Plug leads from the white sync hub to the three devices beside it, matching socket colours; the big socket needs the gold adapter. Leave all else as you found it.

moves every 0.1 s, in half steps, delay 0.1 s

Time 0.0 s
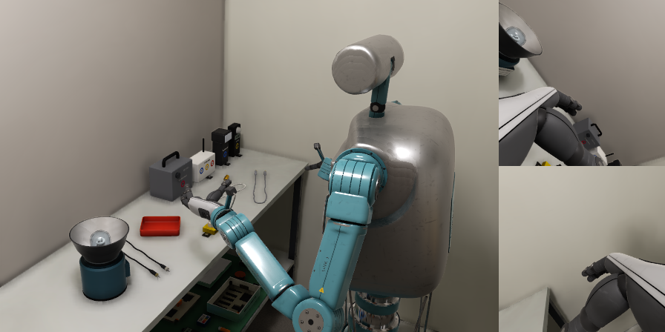C525 R572684666457545578588503547096t515488623i521606624m504606625e637686612 L477656561509485599596475487096t515512623i521394624m504394625e545686465

hold
Re502498511
Re502494529
Re503492542
R497498503502500501500e501492537 L500500500497500501500
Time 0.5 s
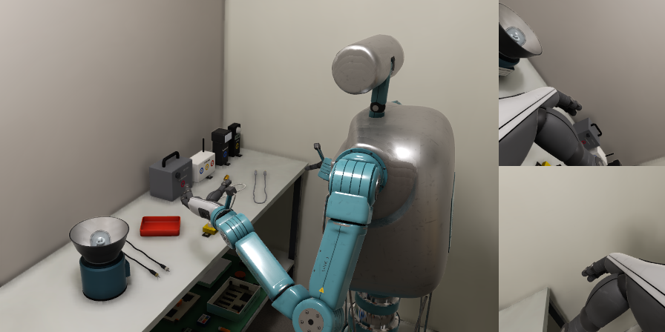C525 R572684666457545578588503547096t515488623i521606624m504606625e638685615 L477656561509485599596475487096t515512623i521394624m504394625e545686465

R493490508506496502500e500496517 L496498500495500502500
R486480514512494507500e501500498 L490492503489502506500
R477470521519490512500e502500501 L486490503481504510500
R470460527525486514500e504494517 L480486501474502511500
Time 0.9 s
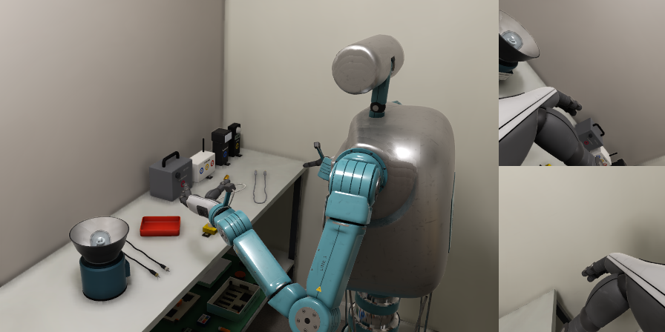C525 R569681669453539579586503550096t515488623i521606624m504606625e638685619 L475655562510492599597477488096t515512623i521394624m504394625e543685465

R465454529528482515500 L475484499469500514500
R463452529530480516500 L471480493469498514500
R463450524531480514500 L466480487469496514500
R462448520529480513500 L464478482469494514500
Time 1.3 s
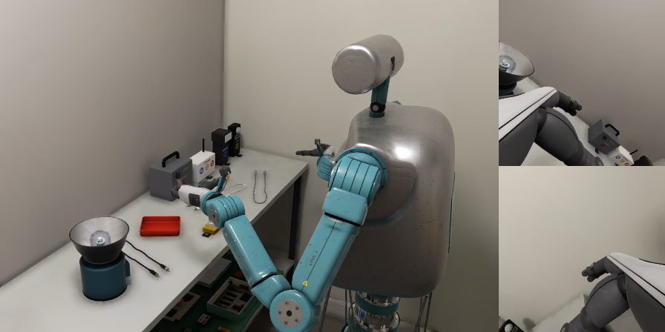C525 R561671674439516578579501562096t515488623i521606624m504606625e638683625 L470653561510514598598483493096t515512623i521394624m504394625e532681464

R462448515529478513500 L464474477469492514500
R462450509527476513500 L464470471470488512500
R462452504526474510500 L463468464470486512500
R463454503527474508500e505474547 L463466462470484510500
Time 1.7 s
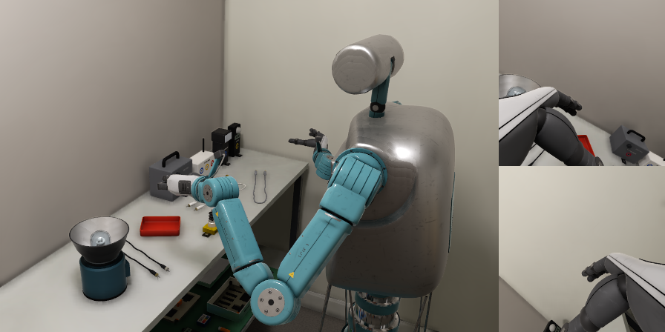C525 R552659677427495568568494573096t515488623i521606624m504606625e639679633 L462648555501537593600492503096t515512623i521394624m504394625e521674463

R461456500527474508500e505470549 L466464461473482509500
R461458496526472506500e502470544 L471466463477484508500
R461460489525470503500e504470540 L480474469485488505500
R461466485523470502500e504468540 L488486480492492503500
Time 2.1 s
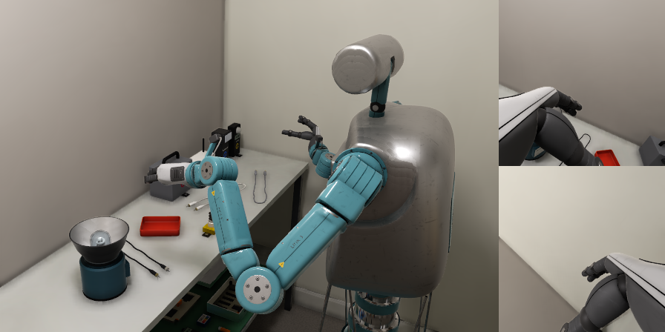C525 R544649675415479549553482583096t515488623i521606624m504606625e639673642 L455642546488553584599499515096t515512623i521394624m504394625e512666461

R462470483522468500500e504464540 L495494492
R462474481522468498500e504462540
R464480477521468495500
R463484475519468495500
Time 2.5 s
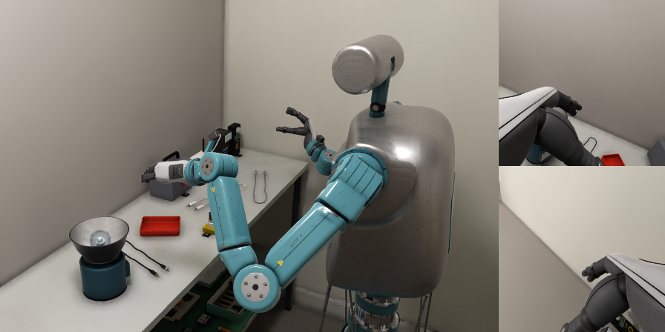C525 R535643670407473525533468589096t515488623i521606624m504606625e640666651 L454640544485555582598501518096t515512623i521394624m504394625e511664460

R464490475516468491500
R465496474515468489500
R469504475515468484500
R472512474514468482500
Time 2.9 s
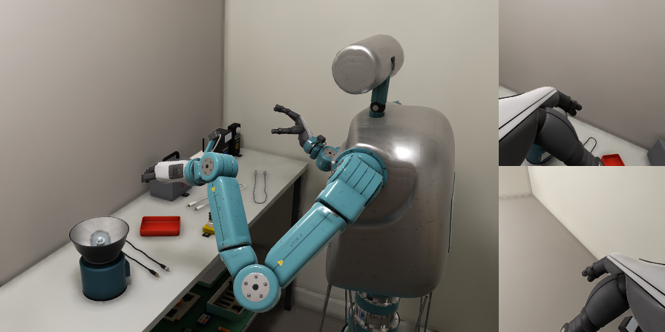C525 R528641663402478499509456589096t515488623i521606624m504606625e639658658 L454640544485555582598501518096t515512623i521394624m504394625e511664460

R473518475512468481500
R476522478509470478500
R480526479508472475500
R484532481506474474500
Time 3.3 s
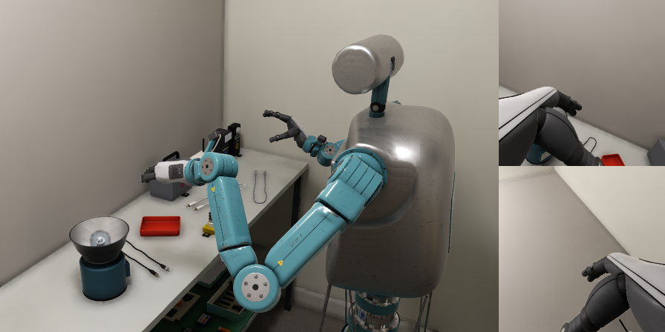C525 R522646657403494475482449584096t515488623i521606624m504606625e639647665 L454640544485555582598501518096t515512623i521394624m504394625e511664460

R487536484506474472500e486434531
R492542488505476470500e480428531
R495546492502480468500
R501548496500482466500 L500498500
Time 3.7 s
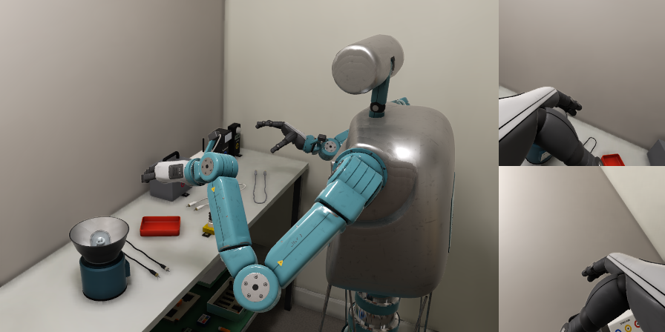C525 R520655653410515458457452576096t515488623i521606624m504606625e636634671 L454640544485555582598500518096t515512623i521394624m504394625e511664460

R506550500499484465500
R507550503499486463500
R514550508497488463500
R519548512497490464500
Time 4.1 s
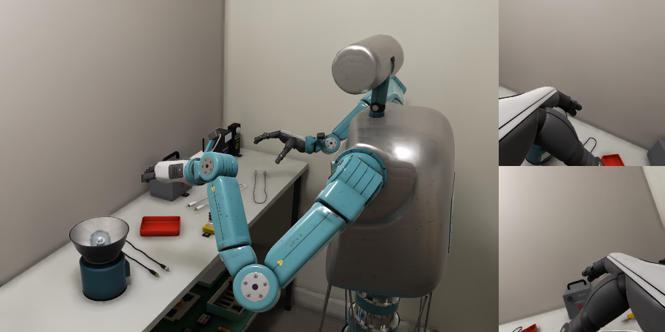C525 R522666653422537448437466570096t515488623i521606624m504606625e625613677 L454640544485555582598501518096t515512623i521394624m504394625e510664460

R525550514496494462500
R527550515496496462500
R530544516495498464500
R530538518495500468500
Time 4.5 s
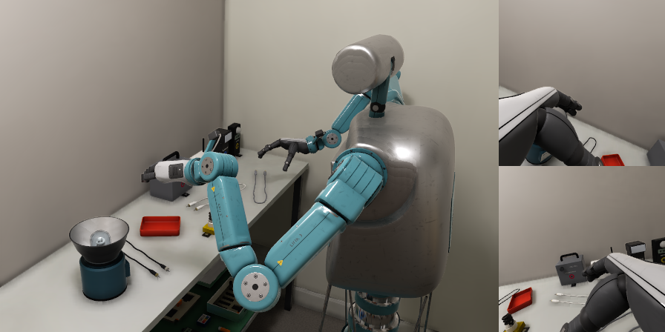C525 R528678656437554444428487568096t515488623i521606624m504606625e618601677 L454640544485555582598501518096t515512623i521394624m504394625e510664460

R522528515498500478500
R514518508499500485500e482484497
hold
hold
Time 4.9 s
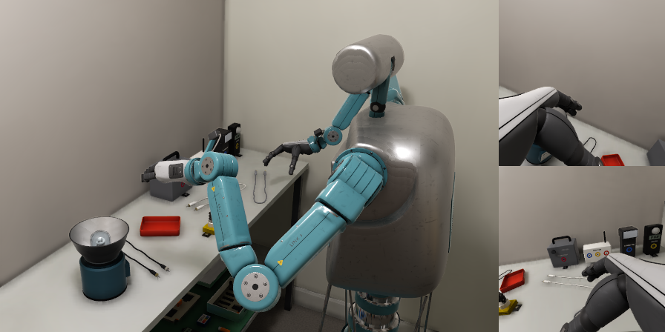C525 R533683659446562443427499568096t515488623i521606624m504606625e615596676 L454640544485555582598501518096t515512623i521394624m504394625e510664460

R500500500
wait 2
Ri498500500m500487500
Ri496500500m500461491
Ri495500500m501443468
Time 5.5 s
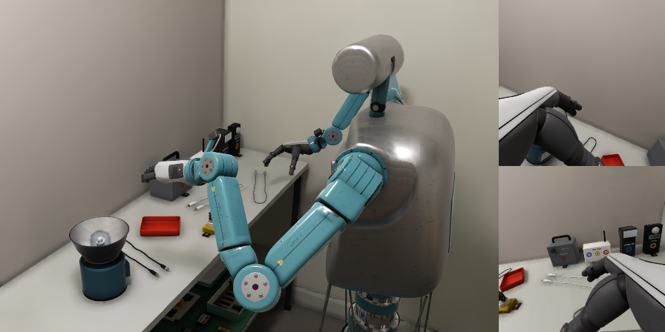C525 R533683659446562443427499568096t515488623i521606624m504604625e614595676 L454640544485555582598501518096t515512623i521394624m504394625e511664460

Rm502453453
Ri498500500m502476459
hold
hold
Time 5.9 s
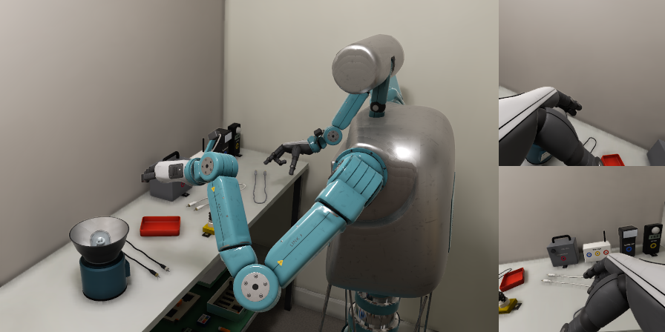C525 R533683659446562443427499568072t515488623i516604624m506545582e614595676 L454640544485555582598501518096t515512623i521394624m504394625e511664460

hold
R491510501497502503500t500504501i499496501
R481520504493506506500t500510501i499490501
R474530505492510510500t500512501i500489501
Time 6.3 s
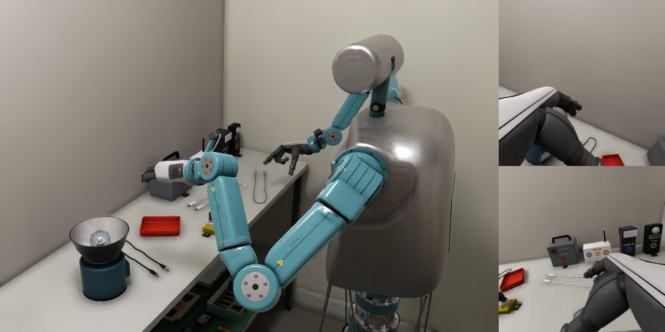C525 R532684658445561443427499569071t515489623i516604624m506544575e614597676 L454640544485555582598501518096t515512623i521394624m504394625e511664460

R472534506491514512500t500512500i500487497e511576511 Le500502500
R470536512491516512500t500511495i500487490e481560510 Le499502502
R464538514488518515500t500512488i501486483e439540508
R460538510485522516500t500512483i501489485e393526506
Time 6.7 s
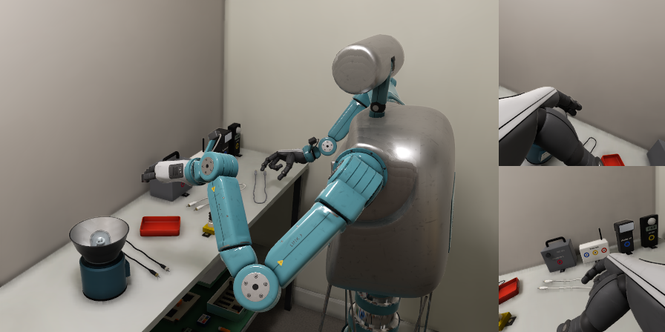C525 R526690660436553444434499575047t515504624i515587622m506544575e615611678 L454640544485555582598501518096t515512623i521394624m504394625e510664460

R460518508489520511500t500509487i501491492e408506501
R467486508497514503500t501510492i501490498
R478452513505508491500t501510497i501488500
R485426511512502479500t502510499i501495500
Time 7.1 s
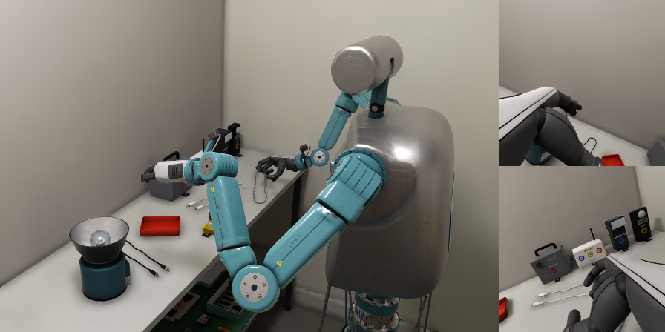C525 R517693662425544450444500583026t516517608i517573608m506544575e599613679 L454640544485555582598500518096t515512623i521394624m504394625e510664461

R492412510516498476500t501509500i501495500e514392480
R497408507515498478500e496376466
R499422508512500481500t500499500
R499444508510500487500t500500498i501492497m500500498
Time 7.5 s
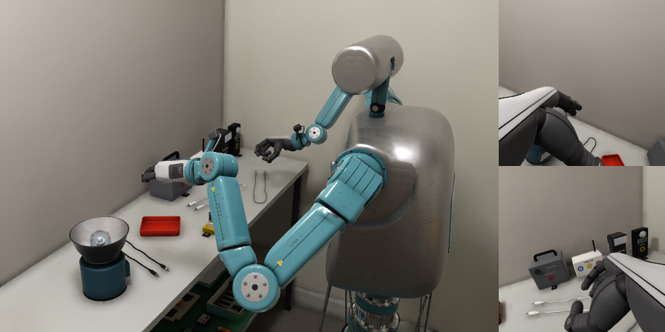C525 R515677665433559455445500583011t517529607i518565608m506544575e602592675 L454640544485555582598501518096t515512623i521394624m504394625e510664460

R500470504505500493500t500499500i500499500m500500499
R499488502t500501499i500498499
Rt500500501i499504501m500500501
Rt500502500i499502501
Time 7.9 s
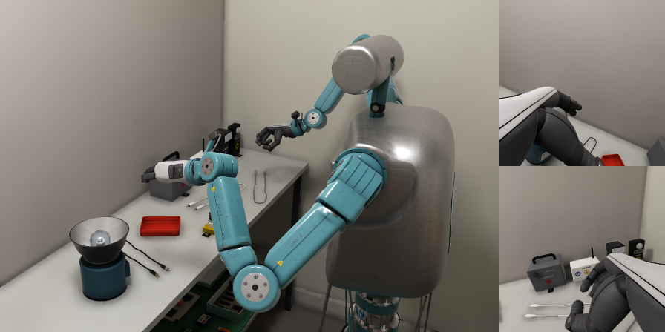C525 R515669666437565458445500583009t517528606i518561607m506544574e601581670 L454640544485555582598500517096t515512623i521394624m504394625e510664460

hold
hold
B502500500
B509501502
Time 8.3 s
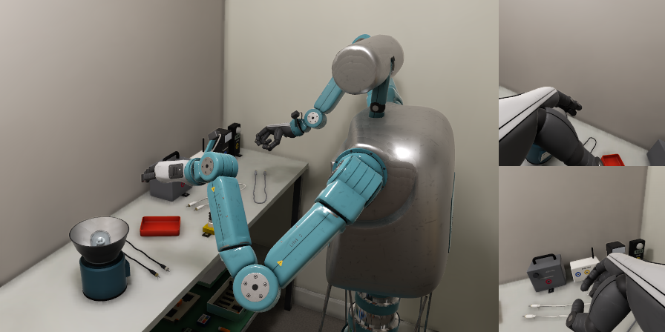C525 R515669666437565458445500583009t517530606i518564608m506544574e601581670 L454640544485555582598501518096t515512623i521394624m504394625e510664460

B522502506
B536503509
B548505511
B556506513
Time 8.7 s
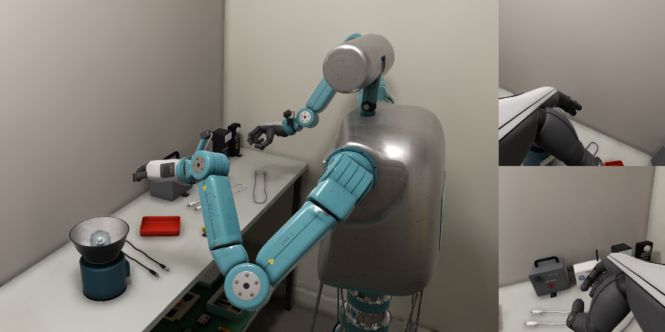C525 R505669667437565457444500583008t517530606i518564608m506544574e590582673 L446640545484555582598501519096t515512623i521394624m504394625e503664462

B560506514
B559506514
B555505514
B549505512
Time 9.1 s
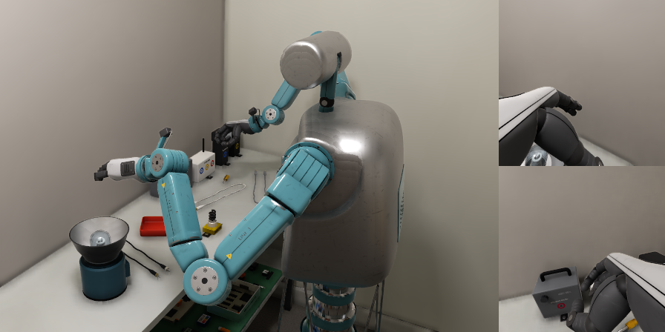C525 R475669670439565455440500580008t517530606i518564608m506544574e560581679 L421640546480555581597500523096t515512623i521394624m504394625e482664465

R503498499 B539504509
B527502506
B512501503
hold
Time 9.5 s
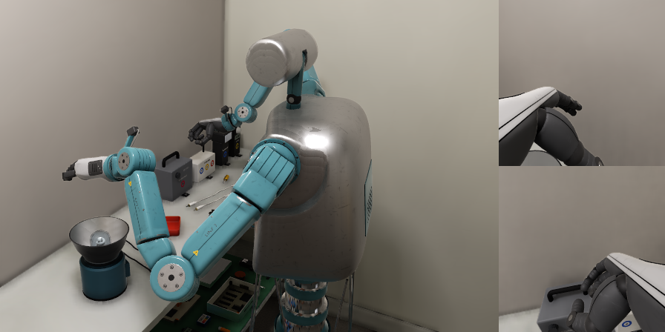C525 R454669672441565453438500578008t517530606i518564608m506544574e539581683 L403641545478555581597500526096t515512623i521394624m504394625e467664467

hold
hold
hold
hold
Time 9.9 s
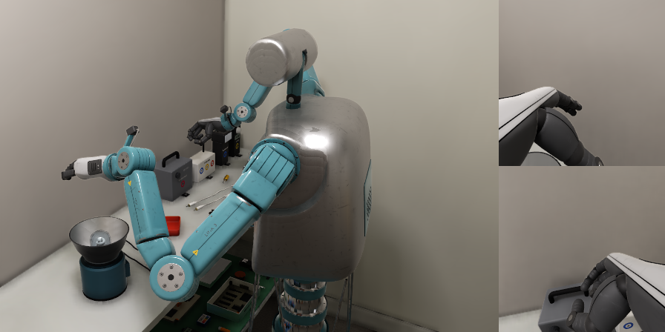C525 R454669672441565453438500578008t517530606i518564608m506544574e539581683 L403640545478555581597501526096t515512623i521394624m504394625e467664466

hold
L500500500
hold
hold
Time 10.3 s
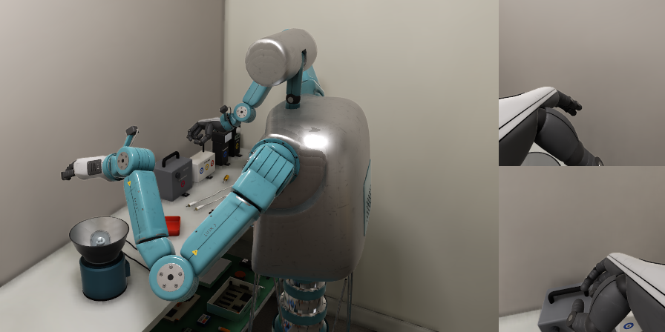C525 R454669672441565453438500578008t517530606i518564608m506544574e538581683 L403640545478555581597501526096t515512623i521394624m504394625e467664467

hold
R501500486496494500500
R501502475491488501500
R501502481494490500500
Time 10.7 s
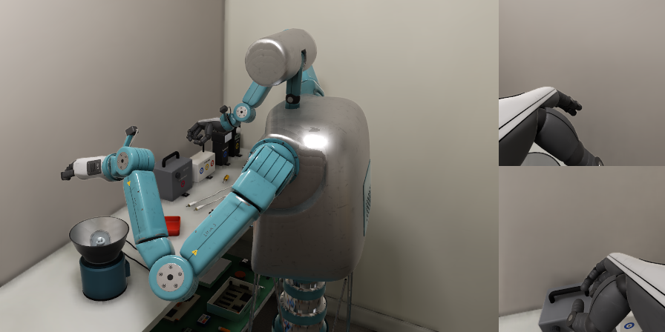C525 R454669671441565451436501577008t517530606i518564608m506544574e539582683 L403640545478555581597501526096t515512623i521394624m504394625e467664467

hold
hold
hold
hold
R501500498499498502500
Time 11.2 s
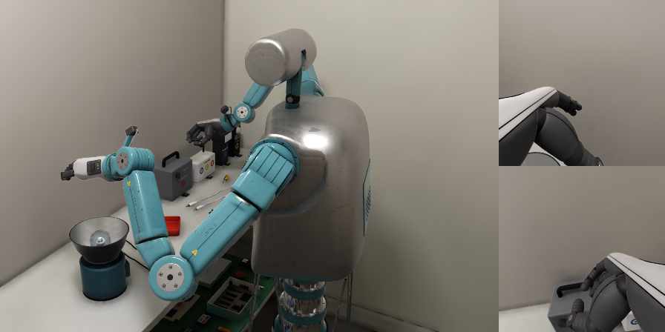C525 R454669668444563447433503574008t517530606i518564608m506544574e541584685 L403640545478555581597501526096t515512623i521394624m504394625e467664467

R500500494497496501500
R502500488496492500500
R504500480494490500500e525522512
R504500474493486502500e537532516
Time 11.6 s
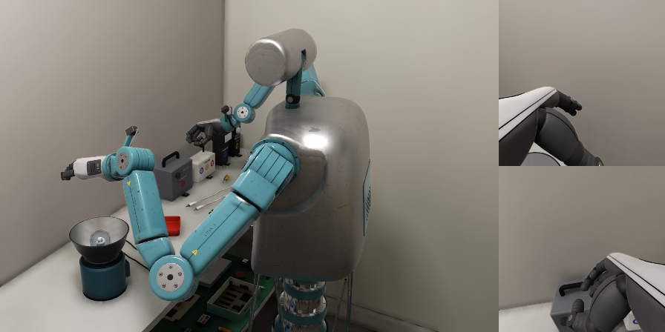C525 R454669667445562444431504572008t517530606i518564608m506544574e543585686 L403640545478555581597501526096t515512623i521394624m504394625e467664467

R505498470493482502500e540542518
R507496466492478503500e547552518
R509494465494476504500e551562518
R511496466496476505500
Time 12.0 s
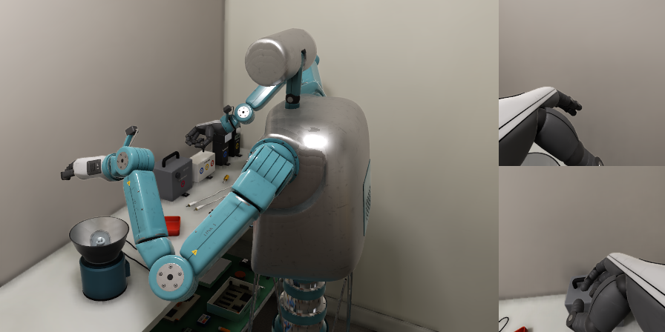C525 R456668660452558434422507563008t517530606i518564608m506544574e551594689 L403640545478555581597501526096t515512623i521394624m504394625e467664467

R512494468500474506500
R515498473502474507500
R514500480505476508500e555604498
R517504485508478507500e549608489
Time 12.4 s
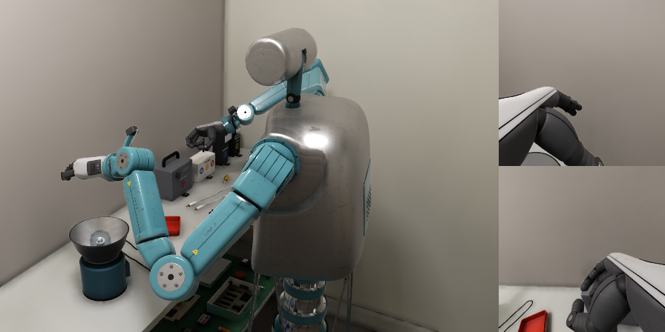C525 R459668653463556426412504547008t517530606i518564608m506544574e562610692 L403640545478555581597500526096t515512623i521394624m504394625e467664466

R514508491510482506500e541610482
R514512497513486505500e534608474
R513518505514488503500e524610466
R513524511514492501500e516608459
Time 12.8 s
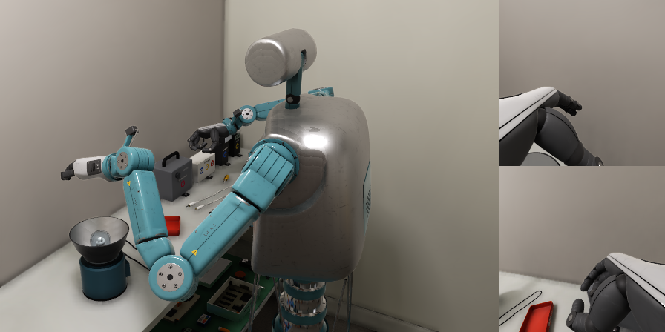C525 R463669651470560426406496535008t517530606i518564608m506544574e571633689 L403640545478555581597501526096t515512623i521394624m504394625e467664467

R510528513515496499500e509602454
R509532514514500497500e502594451
R509532516511502494500e496584449
R511534515507502492500e490574449
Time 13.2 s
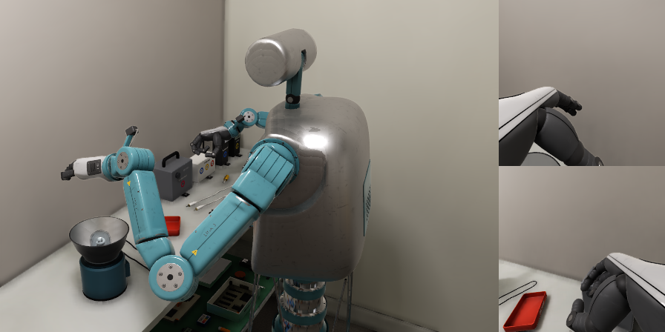C525 R465675654472568432405492531008t517530606i518564608m506544574e573655679 L403640545478555581597501526096t515512623i521394624m504394625e467664467

R510534513507504492500e489566451
R509532510505504491500e487556456
R508526507504504491500e485546460
R507522505503504493500e487536467
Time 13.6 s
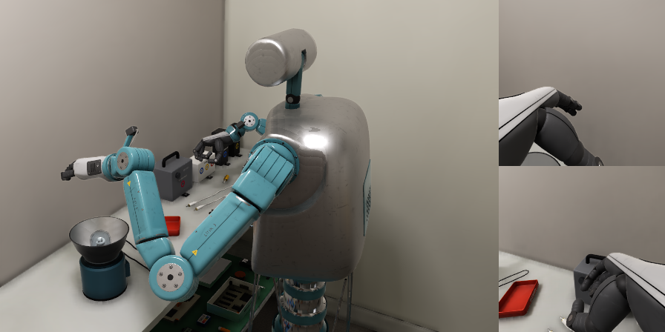C525 R467682657474572436406496533008t517530606i518564608m506544574e571669669 L403640545478555581597500526096t515512623i521394624m504394625e467664467

R506518502502504494500e490526475
R504514501500502496500e494516483
R502506501e495508490
hold
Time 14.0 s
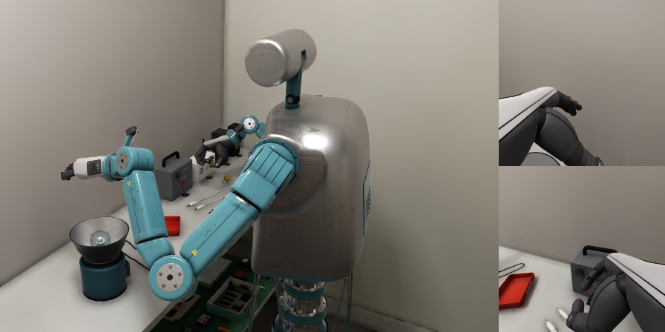C525 R468686658476574437406500535008t517530606i518564608m506544574e569675663 L403640545478555581597501526096t515512623i521394624m504394625e467664467

hold
R494512500
R490526498
R485542494
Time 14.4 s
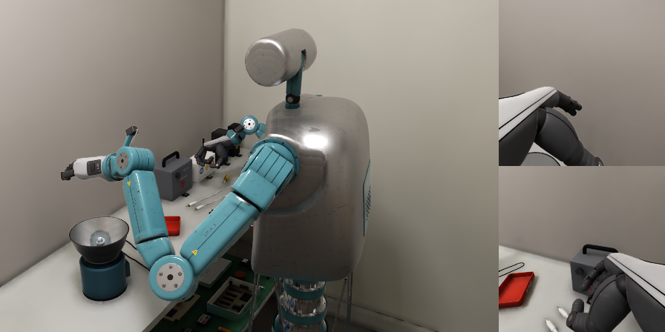C525 R468688658476574437406500535008t517530606i518564608m506544574e569676662 L403640545478555581597501526096t515512623i521394624m504394625e467664467

R479554492
R477560493
R477560493
R479560494503502499500
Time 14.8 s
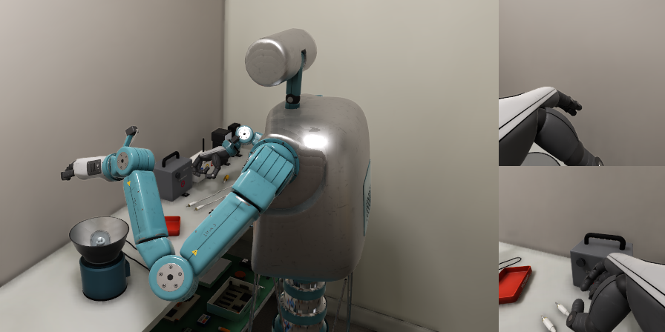C525 R464698656476574437406500535008t517530606i518564608m506544574e566679659 L403640545478555581597501526096t515512623i521394624m504394625e467664467

R479558494
R482548495
R486534497
R493516497
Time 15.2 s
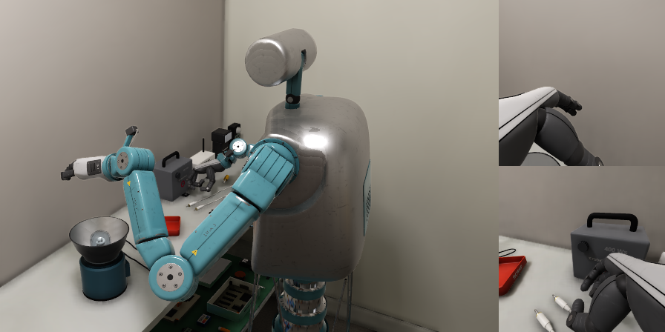C525 R460710655476575438407500536008t517530606i518564608m506544574e562682656 L403640545478555581597501526096t515512623i521394624m504394625e467664467

R499506497
hold
hold
R495506490
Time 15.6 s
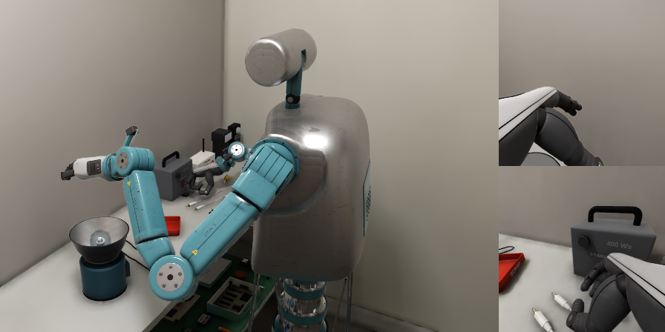C525 R459712655476575438407500536008t517530606i518564608m506544574e562682655 L403640545478555581597501526096t515512623i521394624m504394625e467664467

R490514477499500502500
R487520472
R490522475
R493522484498500499500
